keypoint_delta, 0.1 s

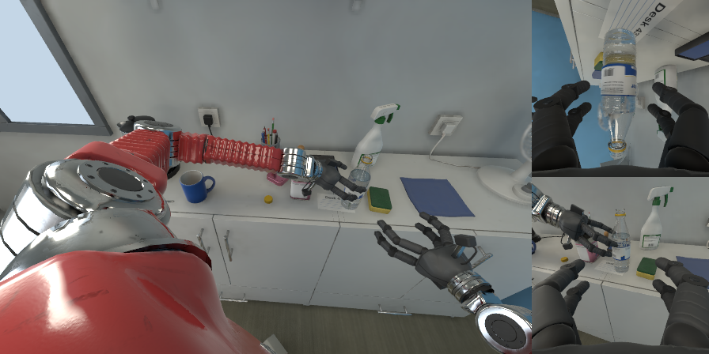R 337 453 308, -21 21 96, 98 1 21, 100, tips 18 -58 147, 18 58 147, -18 58 147, -18 -58 147. L 263 479 494, 83 50 23, -27 0 96, 88, tips 18 53 147, 18 -51 147, -18 -53 147, -18 52 147. Camera 598, 0 68 73, 100 0 0

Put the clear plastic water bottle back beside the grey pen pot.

R500500500495500499504500501t500500500i500501500m500501500r500500500 L520512505502497494498499506t500498500i500505500m500504500r500495500
